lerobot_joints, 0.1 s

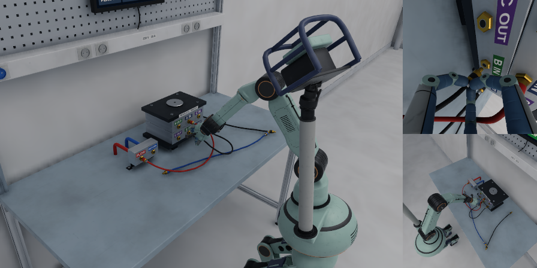R joints -5 21 111 84 -28 -34, 583 -63 70, 62 -41 -67, 32 -65 69, 6, tips 0 -12 133, 7 4 128, -10 8 134. Torso joints 201. Base. Camera -283 1257 1009, 46 -73 -51, -83 -55 4
{"j1.pos": -5.1, "j2.pos": 20.5, "j3.pos": 111.1, "j4.pos": 84.2, "j5.pos": -28.3, "j6.pos": -34.4, "grip.pos": 4, "thumb_x.pos": 0.0, "thumb_y.pos": -11.8, "thumb_z.pos": 133.5, "index_x.pos": 6.9, "index_y.pos": 4.2, "index_z.pos": 128.2, "middle_x.pos": -9.6, "middle_y.pos": 8.0, "middle_z.pos": 133.9, "t1.pos": 201.4, "forward.pos": 0.0, "left.pos": 0.0, "turn_left.pos": 0.0}

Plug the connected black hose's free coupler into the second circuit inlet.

{"j1.pos": -4.9, "j2.pos": 21.3, "j3.pos": 109.5, "j4.pos": 85.4, "j5.pos": -27.5, "j6.pos": -36.2, "grip.pos": 0, "thumb_x.pos": 0.0, "thumb_y.pos": -5.4, "thumb_z.pos": 129.1, "index_x.pos": 6.5, "index_y.pos": 4.2, "index_z.pos": 128.4, "middle_x.pos": -0.6, "middle_y.pos": 0.2, "middle_z.pos": 126.7, "t1.pos": 201.4, "forward.pos": 0.0, "left.pos": 0.0, "turn_left.pos": 0.0}
